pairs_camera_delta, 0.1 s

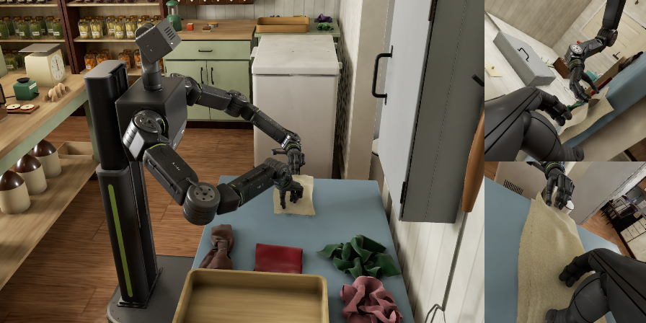R 162 143 1636, 3 88 47, 66 -37 66, 40, tips 13 13 104, 20 66 105, 5 66 106, -8 34 56, -18 33 49. L 203 47 1841, 5 93 -36, -1 36 93, 37, tips 12 -15 104, 20 -64 106, 5 -64 105, -8 -33 55, -18 -33 50. Base. Camera 1675, -3 -88 -47

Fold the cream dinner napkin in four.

R: position x=+0 y=+1 z=+0 rotation rx=+0.0 ry=+0.0 rz=+0.1 grip=-1 thumb thumb_x=+0 thumb_y=+0 thumb_z=+0 index index_x=+0 index_y=+0 index_z=+0 middle middle_x=+1 middle_y=+1 middle_z=+0 ring ring_x=+0 ring_y=+0 ring_z=+0 little little_x=+0 little_y=+0 little_z=-1 | L: position x=+0 y=+1 z=-1 rotation rx=+0.0 ry=-0.1 rz=+0.0 grip=+1 thumb thumb_x=+0 thumb_y=+0 thumb_z=+0 index index_x=+0 index_y=+0 index_z=+0 middle middle_x=+0 middle_y=+0 middle_z=+0 ring ring_x=+0 ring_y=+0 ring_z=+0 little little_x=+0 little_y=+0 little_z=+0 | base forward=+0 left=+0 turn_left=+0.0
